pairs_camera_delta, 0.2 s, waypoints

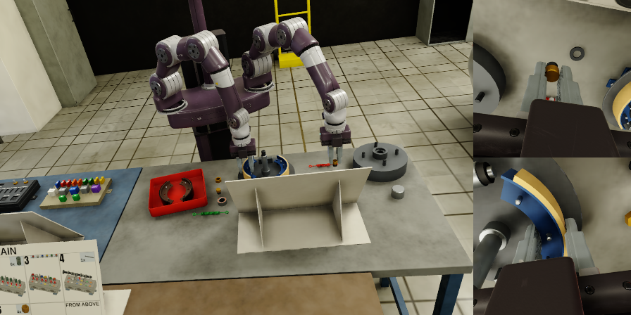R 38 43 1443, 15 82 55, -99 9 13, 31. L 342 5 1290, 14 82 55, -99 9 13, 17. Base. Camera 1773, -15 -82 -55

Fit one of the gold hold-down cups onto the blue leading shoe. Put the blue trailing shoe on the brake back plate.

R: position x=+1 y=+3 z=+2 rotation rx=-0.2 ry=-0.4 rz=+0.3 grip=-10 | L: position x=+0 y=-1 z=+0 rotation rx=-0.2 ry=+0.6 rz=-0.1 grip=-17 | base forward=+0 left=+0 turn_left=+0.0
